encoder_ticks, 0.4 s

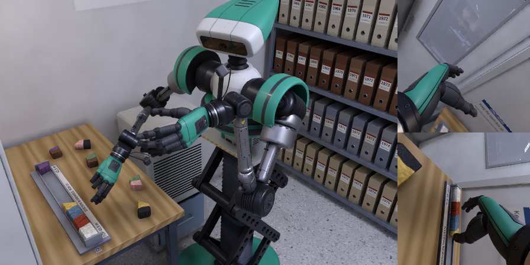R joints 16 49 -35 119 14 -47 -9, 508 -190 95, 56 -33 -76, 60 80 10, 68, tips 15 5 125, 24 88 125, 6 89 126, -10 40 66, -21 39 59. L joints 40 12 5 136 26 -90 93, 492 173 520, 61 -78 -12, -78 -62 8, 96, tips 15 12 123, 21 -106 124, 4 -106 125, -13 -107 122, -28 -104 102. Torso joints 324. Base. Camera 878 802 924, -56 -66 -51, -76 65 -1
2228,2605,1647,3397,2202,1509,1945,68,15,5,125,24,88,125,6,89,126,-10,40,66,-21,39,59,2502,2184,2103,3595,2346,1022,3107,96,15,12,123,21,-106,124,4,-106,125,-13,-107,122,-28,-104,102,324,0,0,2048

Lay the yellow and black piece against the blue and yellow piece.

2263,2748,1565,3409,2422,1710,1765,68,15,5,125,24,87,125,6,89,126,-10,40,65,-21,39,59,2502,2184,2103,3595,2345,1022,3107,96,15,12,123,21,-106,124,4,-106,125,-13,-107,122,-28,-104,102,324,0,0,2048
